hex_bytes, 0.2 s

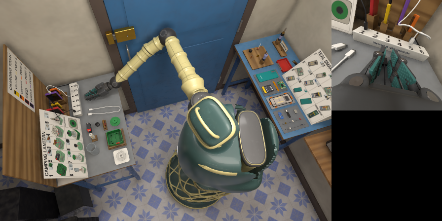R -578 1473 779, -89 34 -30, -32 0 95, 15. Base. Camera 2322, -1 91 41, 100 1 0

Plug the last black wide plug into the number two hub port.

8087FE8007BE7FF81AFFB800800800
